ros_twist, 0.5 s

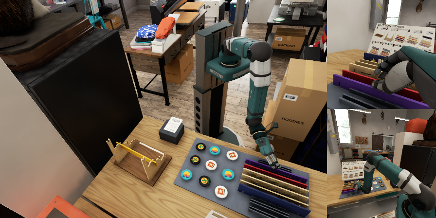R 634 -248 952, 72 6 -69, 46 -79 41, 13, tips 15 33 124, 24 61 126, 6 61 125. Base. Camera 831 -872 1845, -67 31 -68, 52 84 -13

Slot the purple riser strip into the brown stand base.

twist: {linear: {x: -0.001, y: 0.001, z: -0.018}, angular: {x: 0.00, y: -0.01, z: 0.00}}
gripper: {position: 0.013}
thumb: {thumb_x: 0.000, thumb_y: 0.000, thumb_z: 0.000}
index: {index_x: 0.000, index_y: 0.000, index_z: 0.000}
middle: {middle_x: 0.000, middle_y: 0.000, middle_z: 0.000}
cmd_vel: {linear: {x: 0.000, y: 0.000}, angular: {z: 0.000}}
